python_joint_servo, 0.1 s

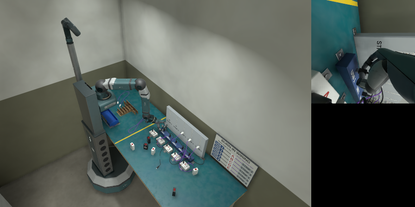R joints 47 75 104 -56 -57, 426 -424 48, -4 -70 -71, 100 -9 4, 4, tips 16 33 107, 18 60 109, 6 45 63. Torso joints 819. Base. Camera -580 -1473 1617, 49 58 -65, 77 -64 1
arm.servo_j([0.823, 1.304, 1.816, -0.972, -0.991])
arm.gripper.move(0.004)
arm.move_thumb(0.016, 0.033, 0.107)
arm.move_index(0.018, 0.060, 0.109)
arm.move_middle(0.006, 0.045, 0.063)
torso.move(0.819)
base.move(0.000, 0.000, 0.000)

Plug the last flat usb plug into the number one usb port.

arm.servo_j([0.825, 1.309, 1.813, -0.961, -0.975])
arm.gripper.move(0.000)
arm.move_thumb(0.022, 0.060, 0.087)
arm.move_index(0.025, 0.032, 0.087)
arm.move_middle(0.006, 0.045, 0.062)
torso.move(0.818)
